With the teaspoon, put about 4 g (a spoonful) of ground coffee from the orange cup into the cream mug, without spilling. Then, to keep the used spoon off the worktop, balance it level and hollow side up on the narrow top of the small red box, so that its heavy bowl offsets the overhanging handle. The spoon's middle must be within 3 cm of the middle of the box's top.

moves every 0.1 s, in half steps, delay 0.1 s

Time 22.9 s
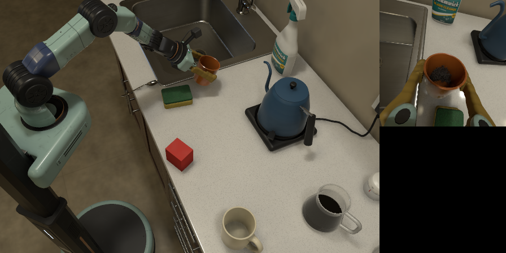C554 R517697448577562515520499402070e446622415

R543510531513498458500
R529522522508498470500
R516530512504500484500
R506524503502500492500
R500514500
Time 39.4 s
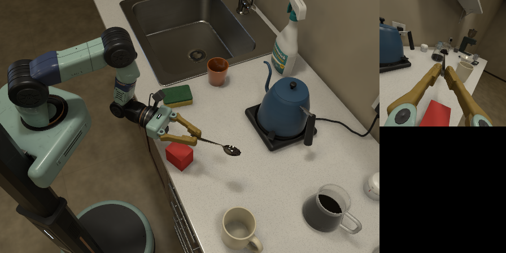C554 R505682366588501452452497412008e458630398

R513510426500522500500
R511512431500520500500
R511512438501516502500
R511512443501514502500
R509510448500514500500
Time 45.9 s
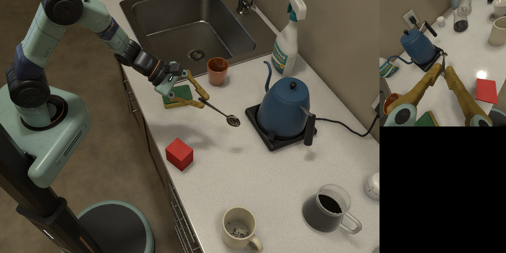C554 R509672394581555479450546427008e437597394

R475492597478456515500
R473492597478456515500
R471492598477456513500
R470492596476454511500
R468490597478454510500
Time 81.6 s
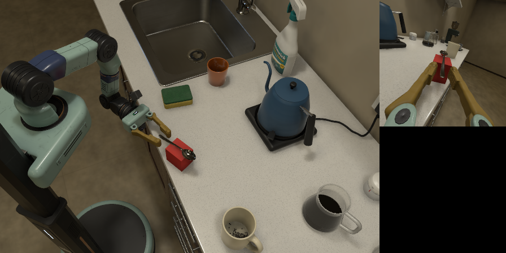C554 R481701382575498434434498425026e439651424

R463472533504500502500
R463452533507502508500
R469434527510502513500
R477420520513500515500
R483420514513500515500
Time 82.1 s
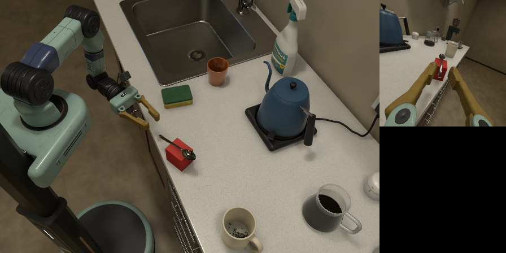C554 R472689390575508435435498424026e430637430

R486436508512502514500
R493460504507502508500
R498482501
hold
hold
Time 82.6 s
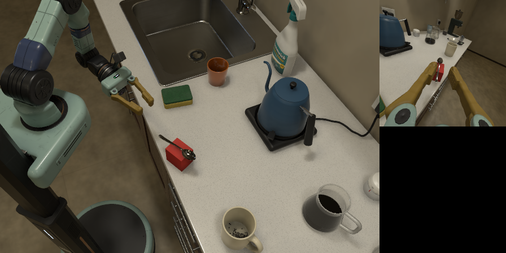C554 R470677391574519435434498424026e425615425

R500500500500500500500
hold
hold
hold
hold
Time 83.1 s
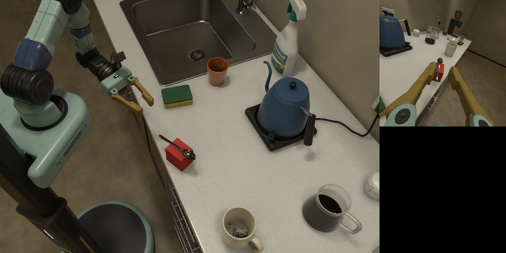C554 R470677391574519435434498424026e425615425

hold
hold
hold
hold
hold
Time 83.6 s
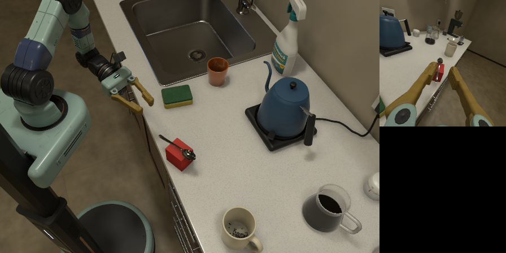C554 R470677392574519435434498424026e425615425

done
